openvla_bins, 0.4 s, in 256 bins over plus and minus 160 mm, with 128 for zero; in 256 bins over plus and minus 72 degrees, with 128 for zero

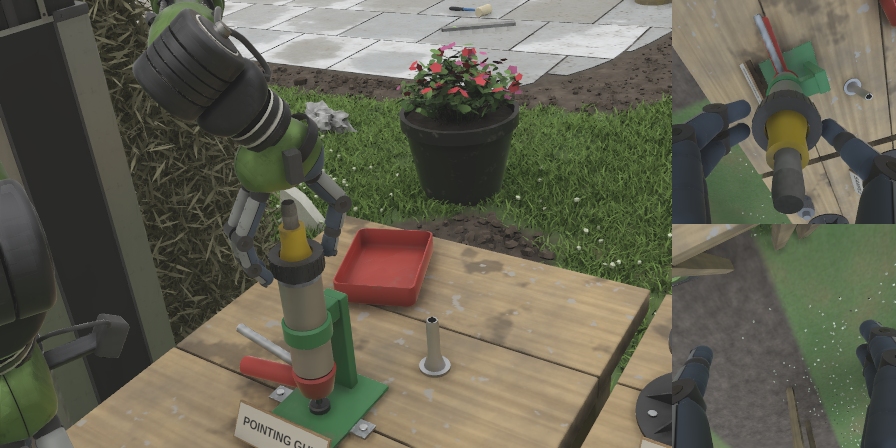R -197 202 539, 15 89 42, 60 25 -76, 126, tips 0 -75 146, 12 74 147, -12 74 147. L -44 33 812, 10 87 49, 89 -30 35, 61, tips 0 40 145, 12 -37 146, -12 -38 147. Camera 640, -11 -87 -48

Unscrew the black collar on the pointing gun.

128 128 128 128 128 128 255 128 128 128 128 128 128 128 128 128 128 128 129 137 202 169 128 128 127 129 128 128 128 128 128 128
